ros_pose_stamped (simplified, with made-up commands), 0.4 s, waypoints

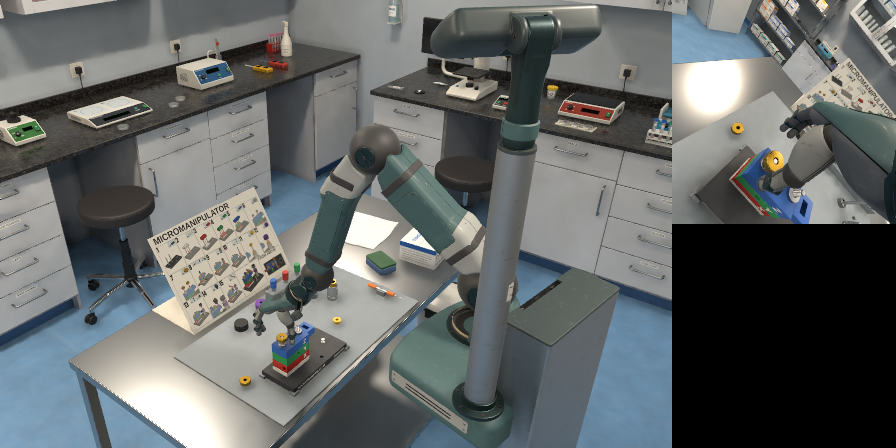R 518 186 140, 0 0 -100, 94 35 0, 75, tips 15 2 124, 24 92 125, 6 92 125. Base. Camera -471 875 1125, 65 -58 -49, -67 -74 0
pose: {position: {x: 0.5184, y: 0.1857, z: 0.1396}, orientation: {x: 0.571, y: 0.821, z: 0.001, w: 0.002}}
gripper: {position: 0.0749}
thumb: {thumb_x: 0.0150, thumb_y: 0.0018, thumb_z: 0.1244}
index: {index_x: 0.0244, index_y: 0.0919, index_z: 0.1254}
middle: {middle_x: 0.0060, middle_y: 0.0915, middle_z: 0.1253}
base: {forward: 0.0000, left: 0.0000, turn_left: 0.000}

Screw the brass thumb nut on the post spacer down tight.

pose: {position: {x: 0.5550, y: 0.2123, z: 0.1396}, orientation: {x: 0.569, y: 0.822, z: -0.002, w: 0.002}}
gripper: {position: 0.0643}
thumb: {thumb_x: 0.0151, thumb_y: 0.0010, thumb_z: 0.1242}
index: {index_x: 0.0243, index_y: 0.0921, index_z: 0.1253}
middle: {middle_x: 0.0059, middle_y: 0.0924, middle_z: 0.1251}
base: {forward: 0.0000, left: 0.0000, turn_left: 0.001}
